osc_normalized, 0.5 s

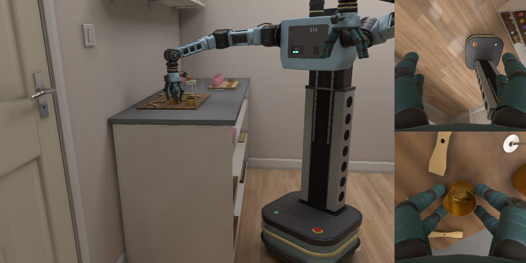R 434 -583 862, 0 0 -100, 0 100 0, 40, tips 19 -28 131, 19 28 131, -19 29 131, -19 -28 131. L 350 289 1095, 0 0 -100, 0 -100 0, 112, tips 19 66 131, 19 -66 131, -19 -66 131, -19 66 131. Base. Camera 1485 861 1171, -62 -74 -27, -76 65 -4

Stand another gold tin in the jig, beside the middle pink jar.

[0.000, 0.000, 0.000, 0.000, 0.000, 0.000, 0.71, -0.001, 0.039, 0.000, 0.000, -0.026, 0.000, 0.000, -0.031, 0.000, 0.000, 0.032, 0.000, 0.000, 0.000, 0.000, 0.000, 0.000, 0.000, -1.00, 0.000, 0.000, 0.000, 0.000, 0.000, 0.000, 0.000, 0.000, 0.000, 0.000, 0.000, 0.000, 0.000, 0.000, 0.000]
